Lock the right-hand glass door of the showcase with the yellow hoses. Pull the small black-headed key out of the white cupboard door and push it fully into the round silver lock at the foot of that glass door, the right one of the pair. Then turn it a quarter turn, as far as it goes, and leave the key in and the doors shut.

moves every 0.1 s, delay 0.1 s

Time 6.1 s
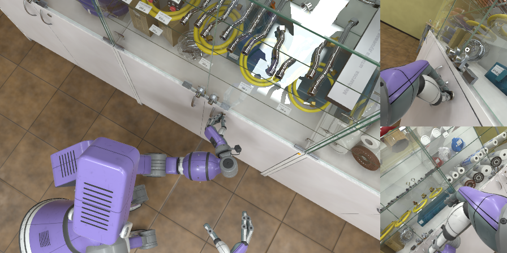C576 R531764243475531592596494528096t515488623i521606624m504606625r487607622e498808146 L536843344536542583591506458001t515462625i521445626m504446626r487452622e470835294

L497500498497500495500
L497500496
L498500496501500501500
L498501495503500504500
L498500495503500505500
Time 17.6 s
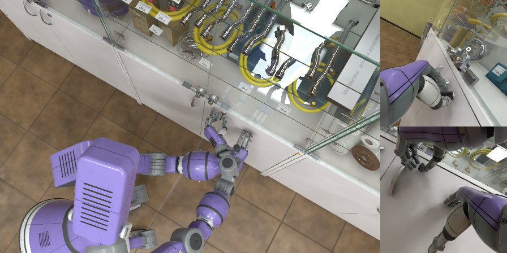C576 R558870324524566571538426556096t515488623i521606624m504605625r488606622e502820224 L536843344537542583591503458016t515469624i521437625m503437625r487437622e469835296

Rm499504500r499503499
hold
hold
hold
Rm499505499
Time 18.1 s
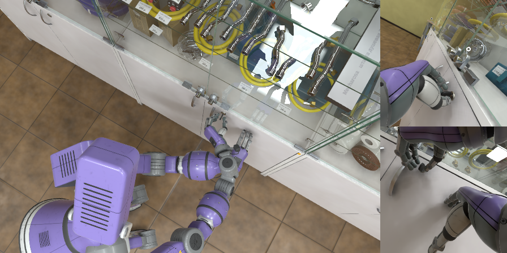C576 R558870324524566571538426556096t515488623i521606624m504605626r487606622e502820224 L536843344537542583591503458016t515469624i521437625m503437625r487437622e469835296

hold
Rr500503499
hold
Rm499505499
hold
hold
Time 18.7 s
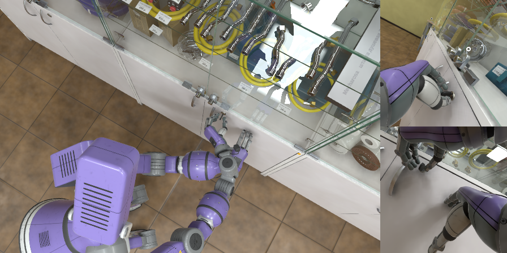C576 R558870324524566571538426556096t515488623i521606624m504606625r487607622e502820224 L536843344537542583591503458016t515469624i521437625m503437625r487437622e469835296

Rm499505499
hold
Rm499506500
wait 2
Rm499506499
hold
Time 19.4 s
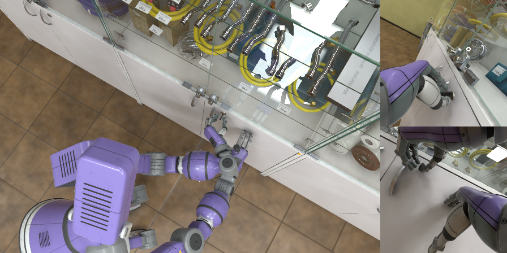C576 R558870324524566571538426556096t515488623i521606624m504605626r487607621e502820224 L536843344537542583591503458016t515469624i521437625m503437625r487437622e469835296

Rm499507499
hold
hold
hold
hold
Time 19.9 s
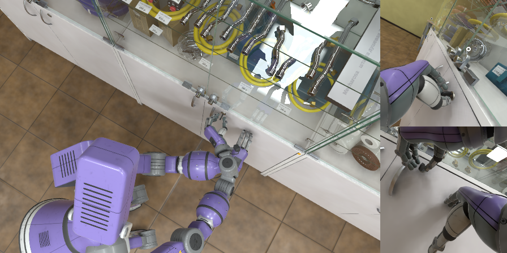C576 R558870324524566571538426556096t515488623i521606624m504606626r487607621e502820224 L536843344537542583591503458016t515469624i521437625m503437625r487437622e469835296

hold
L502501500506498499500t500499500i500501500m501501500r500501500
Rm499507499 L504502500511496498500t500495500i500505500m501505500r500505500
L503502500509497498500r500505500
Rm499508498r500501500 Lt500495500i500505500m500505500r500506500
Lt500495500i500505500m500505500r500506500
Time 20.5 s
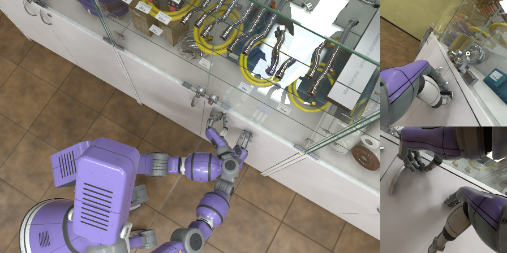C576 R558870324524566571538426556096t515488623i521606624m504606626r487607621e502820224 L537843345534532588592505462009t515465624i521441625m504441625r487441622e471834295

Lt500496500i500505500m500505500r500506500
Lt500495500i500506500m499500500r500505500
Lt500497499i500502499m500501499r500504500
Lt500494497i499503498m500502498
hold
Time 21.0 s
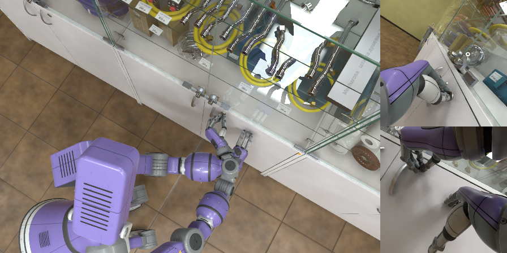C576 R558870324524566571538426556096t515488623i521606624m504606625r488608621e502820224 L537843345534532588592505462002t515462625i522445626m504444626r487450622e471834295

Lt500493498i499505498m500505499r500502500
hold
Rr499500500 Lt501489497i500508498m500506499
Lt502483494i500511496m501507497
Lt502482493i499511496
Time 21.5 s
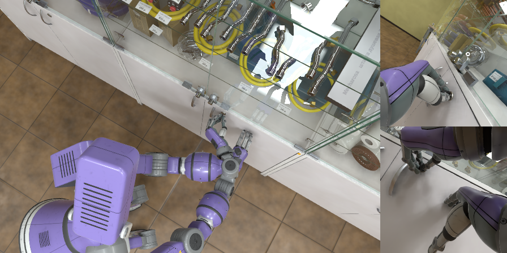C576 R558870324524566571538426556096t515488623i521606624m504606625r487607621e502820224 L537843345534532588592505462001t515461624i521446626m504445626r487452622e471834295

L500501499
Rm499508499
L499501497m500508496
L498501496
Rr500499500 L498501495
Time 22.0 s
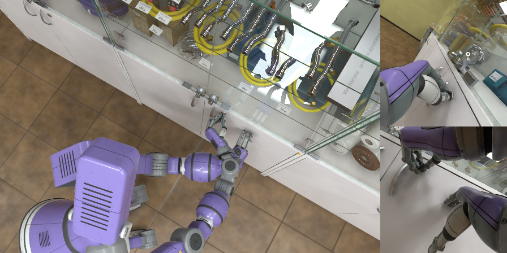C576 R558870324524566571538426556096t515488623i521606624m504606625r487607622e502820224 L536844344535532588592505462000t515461624i520446626m504445626r487452622e471834295

L498501495
Rm500509499
Rr500501500
hold
hold
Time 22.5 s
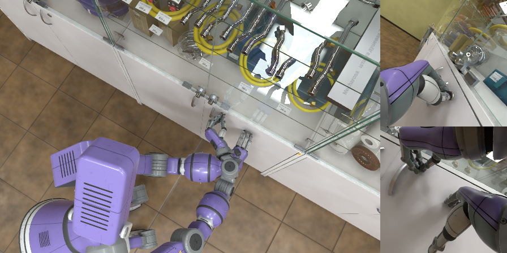C576 R558870324524566571538426555096t515488623i521606624m504606625r487607622e502820224 L536844344534532588592505462000t516461624i520446626m504445626r487452622e471834295

R501500503 Lt501476490i499514494m500509495
Rm499510499 L499501497t501475489i499515493m500510495
R501500504
R502500504m498510499 L498502496i500516493
L498502495
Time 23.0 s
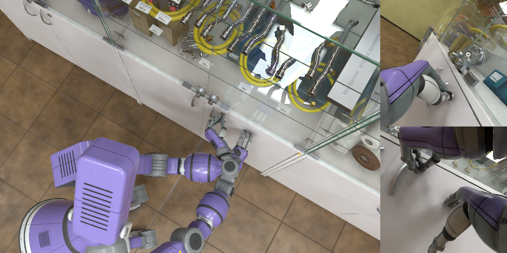C576 R558870324524565572538425555096t515488623i521606624m505605625r488606622e502820225 L536843344535531588592505462000t515461624i519446625m503445626r487452622e471834295

R502500505m498511498 L497501494
L497502494e498502501
R501501505m497513498r500503499 L497502494e499501503
L498502494
Rm496514498r499504499
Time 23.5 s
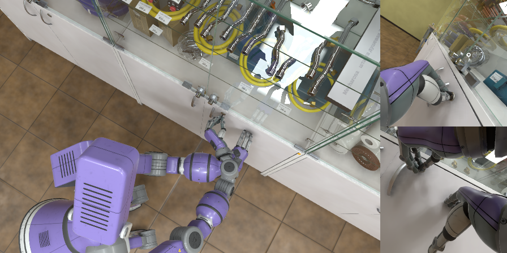C576 R558870324525565572537425554096t515488623i521606624m505604625r488605622e501820226 L536844343535531588592505462000t516461624i518446625m503446626r487452622e470834296

Rm496514498
Rm496515498r499504499 Lt500475489
Lt500481492i501512495m501507496
Rm496515498r499505499 L499501497498500501500t500493498i501504499m501503499
Rm496516497 L500501498497500502500t500501500i500499500m500499500r500499500
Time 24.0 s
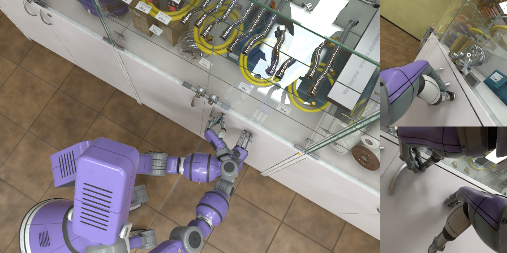C576 R558870324525565572537425555096t515488623i521606624m505605626r487606622e501820226 L536844343534532588592505462000t515461624i519446626m503445626r487452622e470834296

L501500500497500502500i499499500r500498500
Rm496515497 L502500502497500501500t500502500i499498500m500498500r500497500
Rr500504499 L502500503497500501500t500502499m500498499r500497500
L503500504497500502500t500505500i500495499m500494499r500493500
Rm496516497 L503499505497500502500t500504500i501496499m500496499r500489500
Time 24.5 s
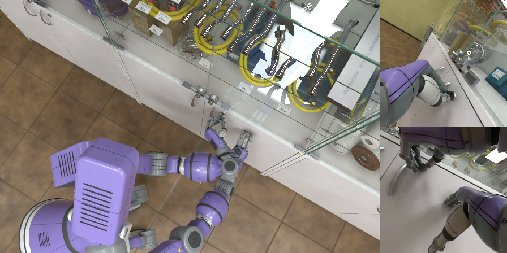C576 R558870324525565572537425555096t515488623i521606624m504605626r487607622e501820226 L536844343534537586592506462006t515464624i518443626m503442626r487449622e471834296

L503500505i502497500m501498500r500491500
L502500504498500501500
Rm495516496 L502500504497500502500
Li501500500
hold
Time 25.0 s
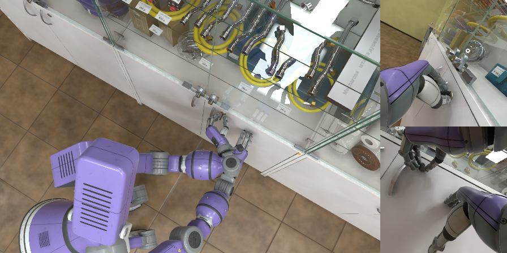C576 R558870324525565572537425555096t515488623i521606624m504606625r487607622e501820226 L537843345533542585592507461013t515467624i520439626m504439626r487438622e472833296

Rr501503499
Rm495516496
hold
hold
Rm495517496 L501502501
hold
hold
L501501501
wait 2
Lt500495500i500506500m500506500r500506500
L501501501
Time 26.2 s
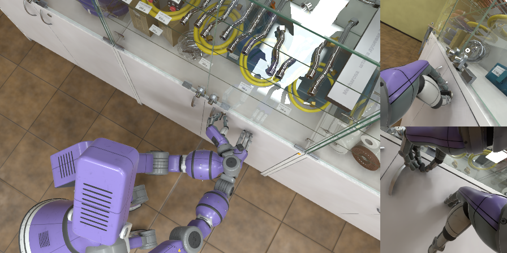C576 R558870324525565572537425555096t515488623i521606624m504606625r487607622e501820226 L537843345533542585592507461013t515467624i521440626m504439626r487439622e472833296

Rr502502499 Lt500495500i500506500m500506500r500506500
Lt499495500i500506500m500506500r500506500
Lt499497500i500501499m500501499
Lt501486495i499509496m500505497r500506499
Rm495518495r500502499 Lt504473487i499517492m501509495
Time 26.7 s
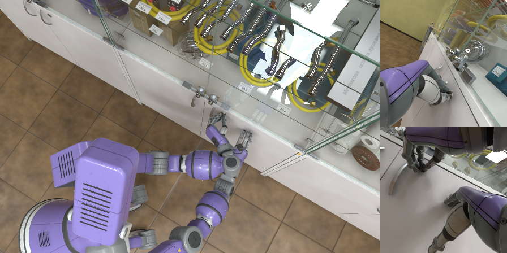C576 R558870324525565572537425555096t515488623i521606624m504606625r489608621e501820226 L537843345532542585592507461002t515462625i521445627m504445627r487448622e472833296

Lt505464479i498523488m501513493
L500501500
R503499505r499501500 L500501499i495523488m501514493r500501500
R503499506 L499502497501500499500
R503499506 L498503496502500499500
